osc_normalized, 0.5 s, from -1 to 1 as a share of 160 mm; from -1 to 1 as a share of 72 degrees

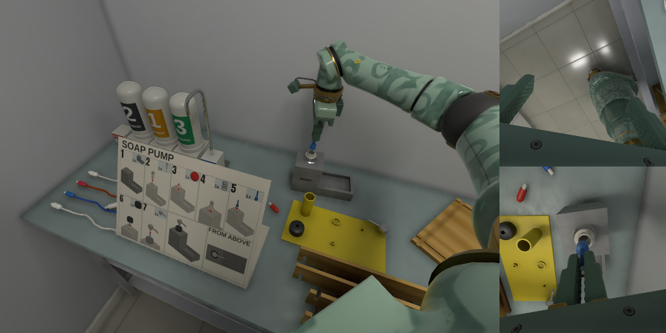R 492 -473 217, 0 1 -100, 79 -61 0, 6. L 471 392 360, 0 0 -100, 0 -100 0, 110. Base. Camera 104 -39 654, 61 -34 -72, -49 -87 0

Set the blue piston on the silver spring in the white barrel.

[0.012, -0.001, -0.032, 0.000, 0.000, 0.000, 1.00, 0.000, 0.000, 0.000, 0.000, 0.000, 0.000, -1.00, 0.000, 0.000, 0.000]
